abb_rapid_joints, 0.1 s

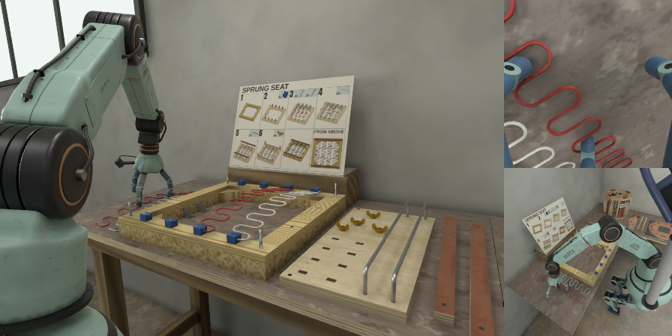R joints -38 39 80 3 46 5, 442 414 19, 0 21 -98, 87 49 10, 125, tips 0 -70 146, 61 35 147, -61 35 146. Torso joints 152. Base. Camera -200 -458 283, 81 56 -18, 56 -83 -4
MoveAbsJ [-38.2,38.6,79.5,3.2,45.5,5.3], vmax, fine, tool0;
g_MoveTo 125.0;
Set_thumb [0.0,-70.2,146.4];
Set_index [61.2,35.3,146.7];
Set_middle [-61.4,35.0,146.3];
Set_torso [151.7];
Set_base [0.0,0.0,0.0];

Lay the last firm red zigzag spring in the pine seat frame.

MoveAbsJ [-38.2,38.9,79.6,3.3,45.1,5.3], vmax, fine, tool0;
g_MoveTo 125.2;
Set_thumb [0.0,-70.2,146.5];
Set_index [61.1,34.8,146.6];
Set_middle [-61.3,34.9,146.3];
Set_base [0.1,0.0,0.0];
